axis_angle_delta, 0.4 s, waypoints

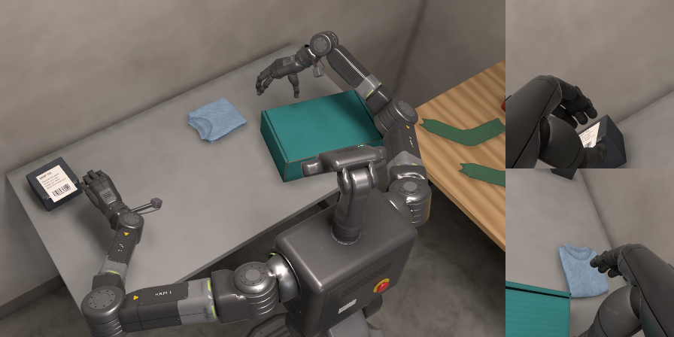R 611 -238 194, -1 13 -99, 54 83 10, 96, tips 15 -12 123, 21 105 124, 4 106 125, -13 107 121, -28 103 103. L 614 371 130, 71 5 -71, -71 -6 -71, 33, tips 15 -23 124, 21 -71 125, 4 -71 125, -12 -72 122, -28 -74 109. Base. Camera -438 575 1560, 49 -34 -80, -54 -84 3

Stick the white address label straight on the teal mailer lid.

right position: -0.1 -0.1 -0.1; rotation: 0.78 -0.63 0.05 0.1; thumb: 0.1 0.0 0.0; index: 0.0 0.0 0.0; middle: 0.0 0.0 0.0; ring: 0.0 0.0 0.0; little: 0.0 0.1 0.0
left position: 0.0 -0.1 0.1; rotation: 1.00 -0.04 0.09 0.2; gripper: 3.3; thumb: 0.0 0.0 0.0; index: 0.0 0.0 0.0; middle: 0.0 0.0 0.0; ring: 0.0 0.0 0.0; little: 0.0 0.0 0.0
base: -0.1 5.6 2.9
